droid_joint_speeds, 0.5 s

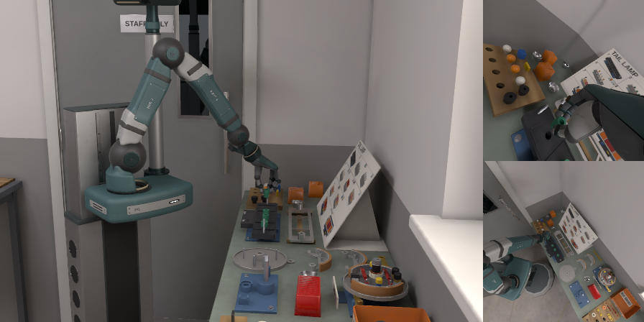R joints -73 17 128 -2 1, 189 468 86, -1 1 -100, 31 95 1, 13, tips 14 32 124, 24 59 125, 6 62 125. Torso joints 644. Base. Camera 1552 -785 627, -75 62 -23, 64 77 1

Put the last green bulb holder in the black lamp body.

[0.03, 0.10, 0.03, -0.13, -0.01, 1.00, 0.000, 0.000, 0.000, 0.000, 0.000, 0.000, 0.000, 0.000, 0.000, 0.000, 0.000, 0.000, 0.000]
